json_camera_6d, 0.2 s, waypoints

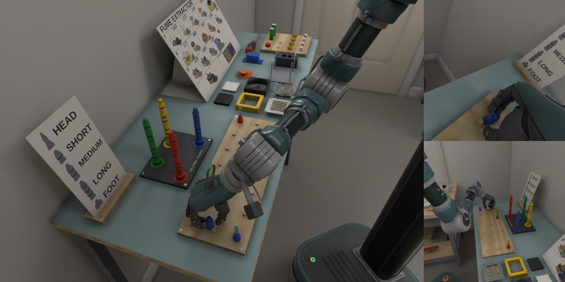R -5 187 717, 6 71 70, -100 7 2, 23, tips 15 28 125, 24 66 126, 7 66 126, -10 40 66, -21 39 60. Base. Camera 1487, -7 -72 -69
{"arm": {"position": [-0.005, 0.187, 0.717], "rotation": [0.031, 0.700, -0.713, -0.998, 0.066, 0.021], "gripper": 0.023, "thumb": [0.015, 0.028, 0.125], "index": [0.024, 0.066, 0.126], "middle": [0.007, 0.066, 0.126], "ring": [-0.010, 0.040, 0.066], "little": [-0.021, 0.039, 0.060]}, "base": [0.000, 0.000, 0.000]}

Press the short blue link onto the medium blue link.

{"arm": {"position": [-0.005, 0.187, 0.717], "rotation": [0.031, 0.700, -0.714, -0.998, 0.067, 0.023], "gripper": 0.013, "thumb": [0.015, 0.034, 0.125], "index": [0.024, 0.060, 0.126], "middle": [0.006, 0.060, 0.126], "ring": [-0.010, 0.040, 0.065], "little": [-0.021, 0.039, 0.060]}, "base": [0.000, 0.000, 0.000]}
